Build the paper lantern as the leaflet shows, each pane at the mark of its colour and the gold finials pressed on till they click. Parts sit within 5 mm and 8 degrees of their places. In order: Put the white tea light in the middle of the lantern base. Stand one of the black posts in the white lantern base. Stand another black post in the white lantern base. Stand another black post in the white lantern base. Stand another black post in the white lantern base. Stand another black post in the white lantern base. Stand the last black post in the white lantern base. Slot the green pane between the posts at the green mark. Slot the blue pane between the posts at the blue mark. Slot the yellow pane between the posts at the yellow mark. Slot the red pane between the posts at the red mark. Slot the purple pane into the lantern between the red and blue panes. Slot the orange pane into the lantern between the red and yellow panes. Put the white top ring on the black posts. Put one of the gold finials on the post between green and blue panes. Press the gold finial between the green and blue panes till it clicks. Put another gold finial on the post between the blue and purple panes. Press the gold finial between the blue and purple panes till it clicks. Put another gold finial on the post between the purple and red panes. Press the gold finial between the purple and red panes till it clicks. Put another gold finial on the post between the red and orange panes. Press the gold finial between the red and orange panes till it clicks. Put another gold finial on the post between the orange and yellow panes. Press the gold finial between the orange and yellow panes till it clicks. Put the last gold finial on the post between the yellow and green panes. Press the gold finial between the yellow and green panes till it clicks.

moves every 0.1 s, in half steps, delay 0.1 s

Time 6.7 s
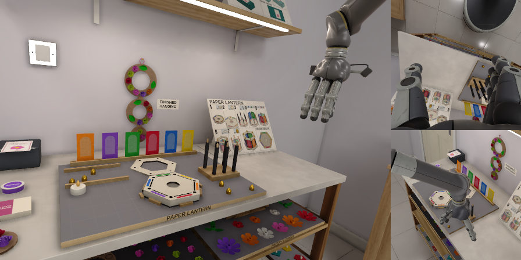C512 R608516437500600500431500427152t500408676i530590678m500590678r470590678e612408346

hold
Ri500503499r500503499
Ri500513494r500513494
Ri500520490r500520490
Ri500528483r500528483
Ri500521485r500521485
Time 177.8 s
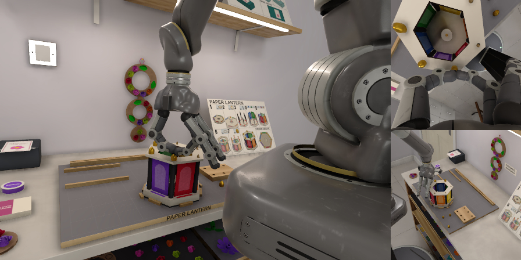C512 R491547389504600499594496467000t500491654i530616665m500509658r470613666e530405339

R499500502
hold
R500506500500500500500
Rt500501501i500501499m500494497r500499501
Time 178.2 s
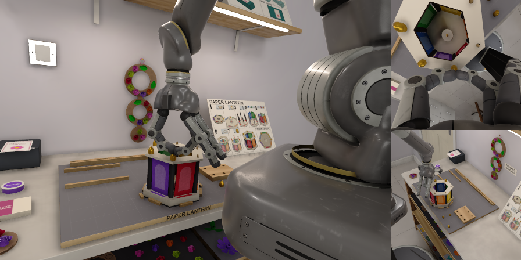C512 R491547390504600498594496467000t500490655i530618663m500508660r470615665e530405339

Rm500493497r500498501
R500506500t500502500i500499500m500492496r500497502
R501500498t500501501i500502498m500493497r500498501
R501490498t500496501i500505496m500500498r500504497
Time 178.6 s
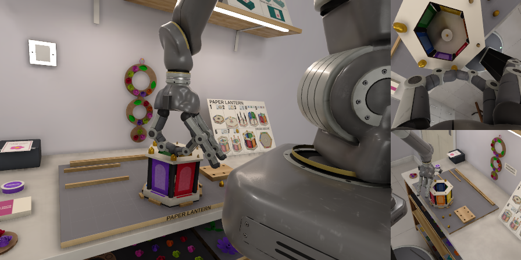C512 R491547389504600499594496467000t500490655i530615665m500508660r470613666e531405339

R506472502t500490502i500509493m500508500r500509493
R517452510t500488502m500512500r500511491
R537450520m500511501
R564470534t500495501i500504496m500506501
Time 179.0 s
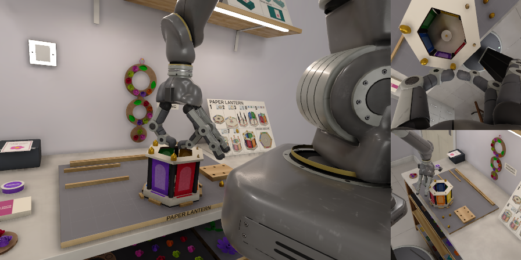C512 R492541390504600499594496467008t500483657i530621661m500514659r470620661e538403338

R583492546
R591504549500500497500
R591510549
R587514546t500501500
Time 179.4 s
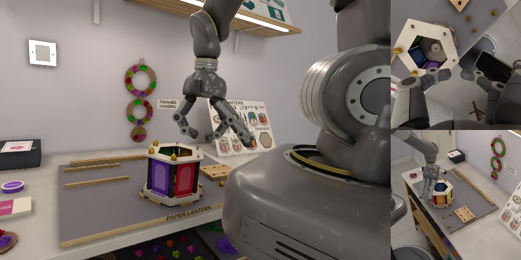C512 R510537399504600498594496467019t500478658i530624657m500520660r470624657e547402339

R577526541
R556548531
R540570524
R530586520
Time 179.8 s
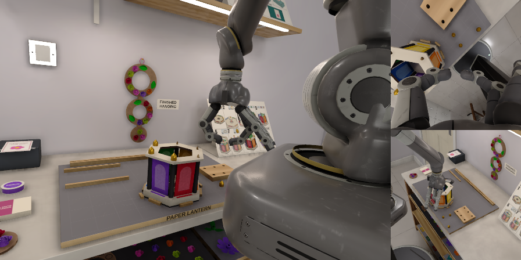C512 R526543408504600498594496467018t500478658i530625657m500520660r470624657e541403343

R527596514
R522600511
R517590507
R511564505
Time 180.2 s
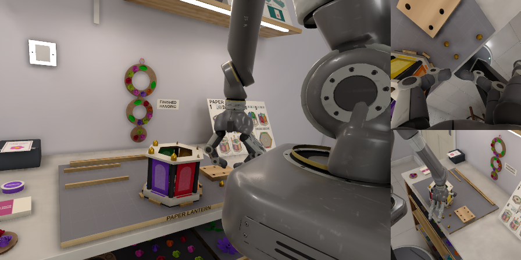C512 R532564412505600498594495468018t500479658i530625657m500520660r470624657e523412360

R508538503
R503516500
R498504499500500500500
hold
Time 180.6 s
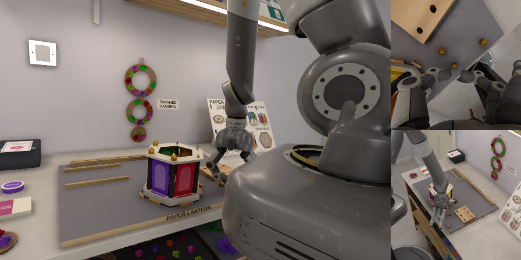C512 R534574413505600498594495467018t500479658i530625657m500520660r470624657e520417370

hold
hold
hold
hold
R500518500
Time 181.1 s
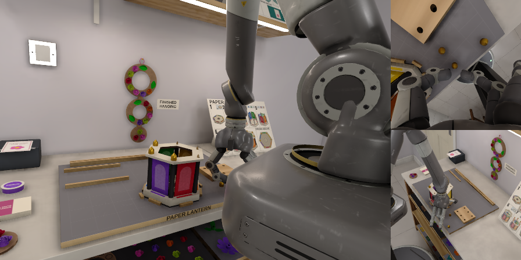C512 R534574412505600498594495467018t500479658i530625657m500520660r470624657e520417370

R500536500t500504500m500496500
R502534501t500505500m500495500
R500522500t500500499m500499500
R500510500t500502499i500497503m500497498r500498503
